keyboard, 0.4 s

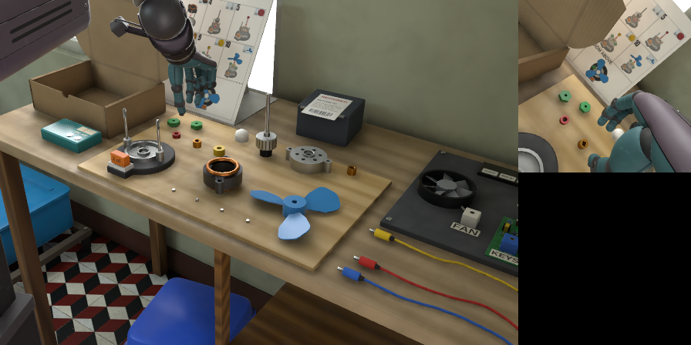R -127 469 1047, 0 100 1, 31 -1 95, 40, tips 15 20 124, 23 74 125, 6 74 125, -10 41 66, -21 39 59. Base. Camera 583, 2 51 86, 100 -3 0

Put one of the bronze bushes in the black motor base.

> d8 f52 w6 x1
